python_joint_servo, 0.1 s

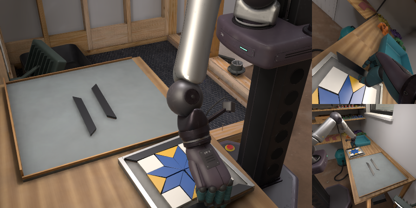R joints -29 61 14 78 40 29 -95, 468 435 39, 1 -3 -100, -8 100 -3, 16, tips 15 25 125, 15 69 126, 6 43 72, -9 39 63, -21 39 59. Torso joints 691. Base. Camera 794 858 650, -34 -75 -57, -91 41 0
arm.servo_j([-0.498, 1.067, 0.242, 1.357, 0.700, 0.506, -1.652])
arm.gripper.move(0.016)
arm.move_thumb(0.015, 0.025, 0.125)
arm.move_index(0.015, 0.069, 0.126)
arm.move_middle(0.006, 0.043, 0.072)
arm.move_ring(-0.009, 0.039, 0.063)
arm.move_little(-0.021, 0.039, 0.059)
torso.move(0.691)
base.move(0.000, 0.000, 0.000)

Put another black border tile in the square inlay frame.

arm.servo_j([-0.599, 1.051, 0.128, 1.313, 0.642, 0.573, -1.514])
arm.gripper.move(0.017)
arm.move_middle(0.006, 0.043, 0.074)
arm.move_ring(-0.009, 0.040, 0.064)
